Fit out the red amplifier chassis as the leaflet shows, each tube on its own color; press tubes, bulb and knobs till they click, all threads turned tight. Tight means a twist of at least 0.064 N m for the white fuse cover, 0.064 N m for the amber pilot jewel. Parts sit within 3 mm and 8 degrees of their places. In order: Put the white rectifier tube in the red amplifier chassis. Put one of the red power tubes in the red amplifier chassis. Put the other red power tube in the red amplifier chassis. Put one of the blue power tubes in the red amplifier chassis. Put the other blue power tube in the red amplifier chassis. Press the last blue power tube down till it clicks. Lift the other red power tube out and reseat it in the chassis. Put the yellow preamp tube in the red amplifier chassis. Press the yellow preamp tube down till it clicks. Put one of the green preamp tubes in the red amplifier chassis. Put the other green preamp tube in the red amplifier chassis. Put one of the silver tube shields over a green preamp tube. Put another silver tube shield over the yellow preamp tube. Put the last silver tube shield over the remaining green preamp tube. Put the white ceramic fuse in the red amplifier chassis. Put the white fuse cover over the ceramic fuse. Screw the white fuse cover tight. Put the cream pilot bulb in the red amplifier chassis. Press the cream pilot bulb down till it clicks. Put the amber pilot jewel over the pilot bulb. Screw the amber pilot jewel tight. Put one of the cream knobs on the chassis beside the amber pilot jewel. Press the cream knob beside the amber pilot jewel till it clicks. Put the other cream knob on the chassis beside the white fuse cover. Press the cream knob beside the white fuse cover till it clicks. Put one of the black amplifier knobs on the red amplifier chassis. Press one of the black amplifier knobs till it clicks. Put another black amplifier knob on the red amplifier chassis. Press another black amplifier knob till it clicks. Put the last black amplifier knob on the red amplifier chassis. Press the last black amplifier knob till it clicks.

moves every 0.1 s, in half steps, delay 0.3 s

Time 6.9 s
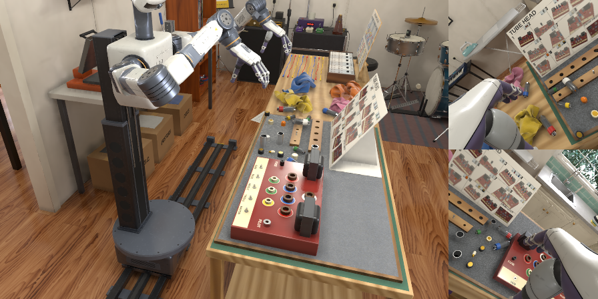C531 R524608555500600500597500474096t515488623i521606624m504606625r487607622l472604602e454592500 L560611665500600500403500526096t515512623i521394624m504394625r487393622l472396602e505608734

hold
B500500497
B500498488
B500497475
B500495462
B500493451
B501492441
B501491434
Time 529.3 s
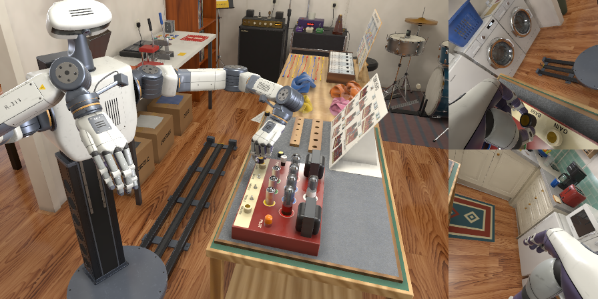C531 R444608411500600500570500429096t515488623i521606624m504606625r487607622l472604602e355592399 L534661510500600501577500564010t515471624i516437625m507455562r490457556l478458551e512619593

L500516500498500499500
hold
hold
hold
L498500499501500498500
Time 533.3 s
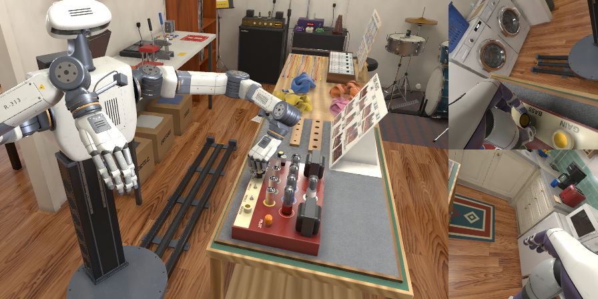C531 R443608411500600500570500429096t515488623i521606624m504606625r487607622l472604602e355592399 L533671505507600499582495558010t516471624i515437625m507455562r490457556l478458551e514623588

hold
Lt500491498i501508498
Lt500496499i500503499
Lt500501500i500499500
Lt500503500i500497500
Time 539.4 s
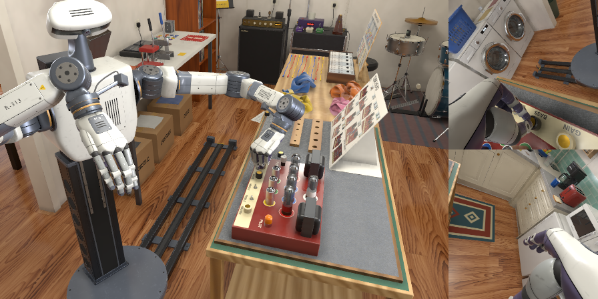C531 R444608411500600500570500429096t515488623i521606624m504606625r487607622l472604602e355592399 L533664507500600500579499561000t515462624i517445625m506457568r490459559l479460554e514622587

L518484604499460502500m500500502
L517486608500460500500r500500502l500500502
L515488612500462500500
L517492614500462500500
L519494615500464500500l501501501
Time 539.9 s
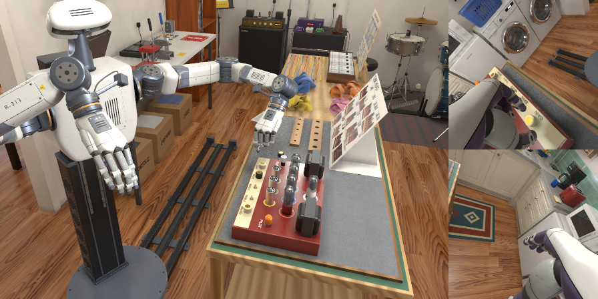C531 R444608411500600500570500429096t515488623i521606624m504606625r487607622l472604602e355593399 L537657533500600500551500586020t515478625i515428625m506457574r490460565l478460558e501613613

L519498613500464500500e434466555
L519498613500464500500e434472549
L517500614500464500500e436478543
L517502614500464500500e441474534
L517504614500464500500e448478528
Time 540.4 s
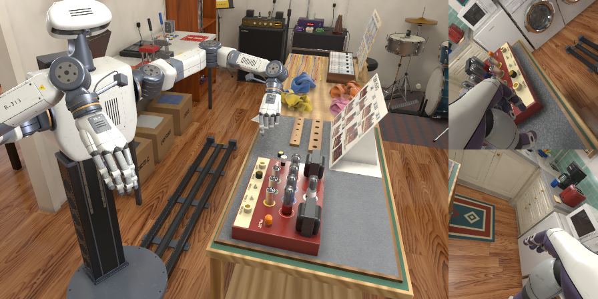C531 R443608411500600500570500429096t515488623i521606624m504606625r487607622l472604602e355593399 L542655561500600500521500598021t515478625i515428625m506457574r490460566l479461560e484603629

L519506615502464501500
L517506612502464501500
L519510613500464500500
L519510613501464498500
L517512612501464498500
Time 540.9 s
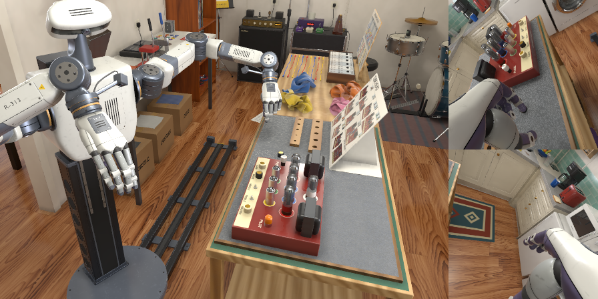C531 R443608411500600500570500429096t515488623i521606624m504606625r487607622l472604602e355592399 L546656588500600500493500600021t515478625i515428625m506457574r490460566l479461560e472599636

L515514612502464501500
L517518612502464501500
L518520610500464500500
L518524610500462500500
L516530610500462500500
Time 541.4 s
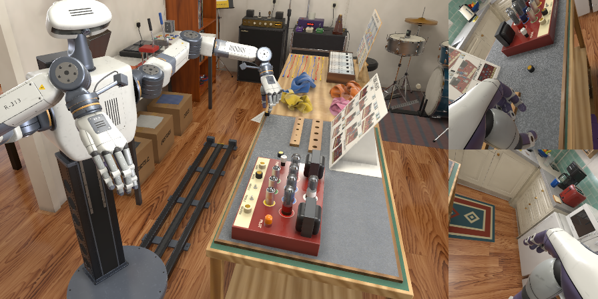C531 R443608411500600500570500429096t515488623i521606624m504606625r487607622l472604602e355592399 L550659616500600500462500592021t515478625i515428625m506457574r490460566l479461560e465598639

L516536605503462499500e508530501
L516540599503462499500e511536500
L515546584503464499500e513538498
L512548568502468501500e514538496
L507546545500476500500
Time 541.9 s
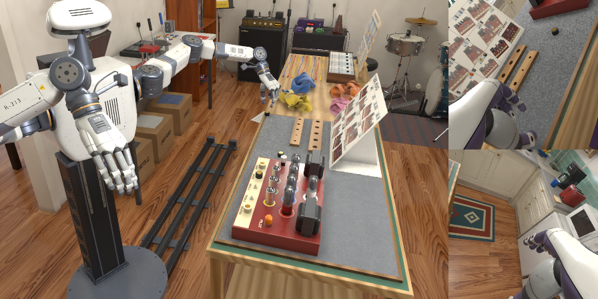C531 R443608411500600500570500429096t515488623i521606624m504606625r487607622l472604602e355592399 L554666644500600500434500575021t515478625i515428625m506457574r490460566l479461560e465603639

L505540527500482500500
L502524513503490499500
L501508504503496499500
hold
hold
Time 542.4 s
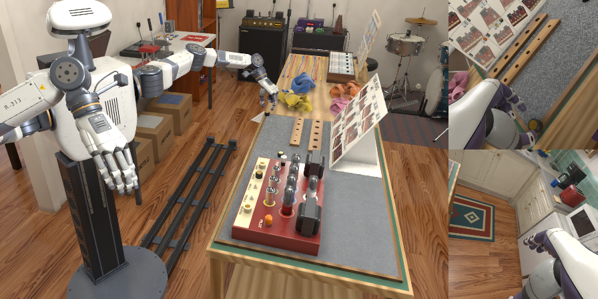C531 R444608411500600500570500429096t515488623i521606624m504606625r487607622l472604602e355592399 L557677657500600499419500558021t515478625i515428625m506457574r490460566l479461560e469612638

L502502501
L502514501
L503528499499500502500
L500534500
L500528500
L500518500
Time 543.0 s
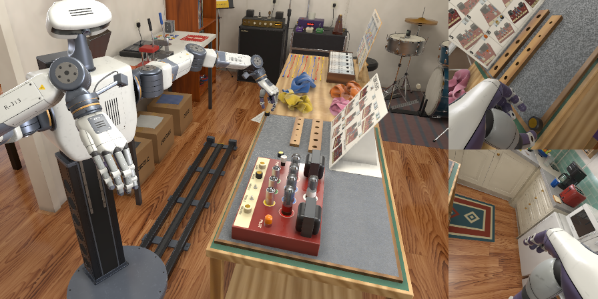C531 R443608411500600500570500429096t515488623i521606624m504606625r487607622l472604602e355592399 L557679657500600500418500558021t515478625i515428625m506457574r490460566l479461560e469612638

hold
hold
hold
Lt500494500i500504501
hold
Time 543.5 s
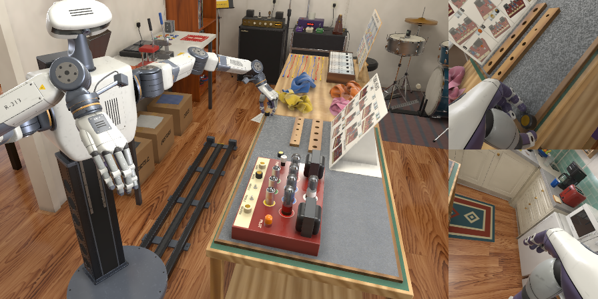C531 R443608411500600500570500429096t515488623i521606624m504606625r487607622l472604602e355592399 L557684657499600500418500557021t515478625i515428625m506457574r490460566l479461560e470615638

Lt500494500i500505500
Lt500495500i500507500
Lt500495500i500507500
Lt500499499i500503499
Lt501495498i501506498m500500499r500500499l500500499
Lt501490497i501509497m500500497r500500497l500500497
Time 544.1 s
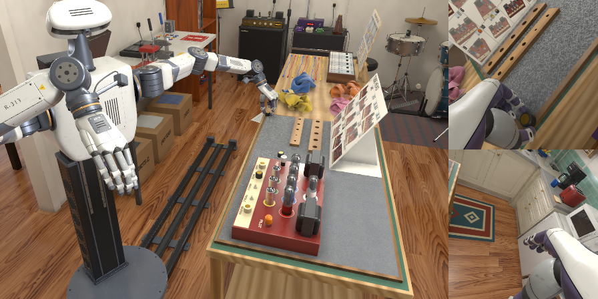C531 R443608411500600500570500429096t515488623i521606624m504606625r487607622l472604602e355592399 L557684657499600500418500557011t515471625i515434626m506457574r490460566l479461560e470615638

Lt501487497i501510497l501500497
Lm500500497r500500497
L501488498i502511497m500500497r500500497l501499498
L499466497500502500500m500500497l500500498
L495448483500510500500m500500497r500500497l500500498
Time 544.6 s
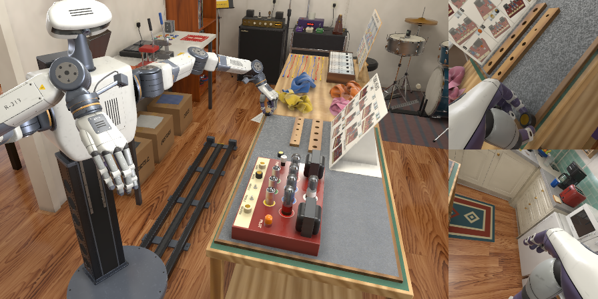C531 R443608411500600500570500429096t515488623i521606624m504606625r487607622l472604602e355592399 L557684657499600500418499557009t515470624i515436625m507456572r490460563l479461557e470615638

L491440459500522500500m500500497l500500498
L489446430500532500500m500500497r500499497l500499498
L487454411500538500500
L483462398498538499500m500500497l500499498
L483470394497538501500r499499498
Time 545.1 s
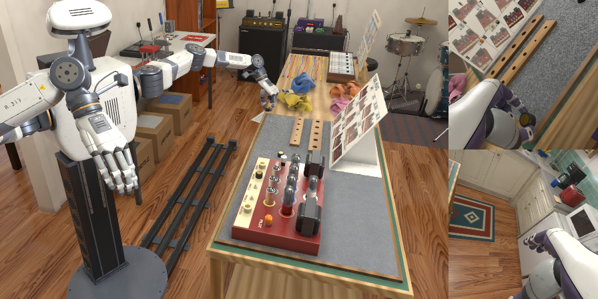C531 R443608411500600500570500429096t515488623i521606624m504606625r487607622l472604602e355592399 L556676654499600500422499563009t515470624i516436625m507456567r490460559l479460554e468611639

L481476393499536502500
L482480390499534502500m500499499r500499499l500499499
L482482390498532499500
L484484390498532499500
L482486390497534501500
